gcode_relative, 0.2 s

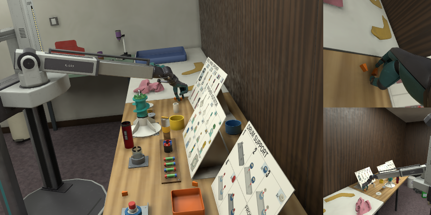R 675 582 778, 12 -3 -99, 29 96 0, 15, tips 15 24 122, 15 72 123, 6 36 87, -9 31 78, -19 32 70. Base. Camera 1333 -1405 1555, -35 86 -37, 94 33 -10

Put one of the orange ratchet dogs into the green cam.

G91 G1 X0.0 Y0.0 Z0.0 A0.0 B0.0 C0.0 S10.0
M100 (thumb) 0.0 3.4 0.1
M100 (index) 0.0 -5.9 -0.5
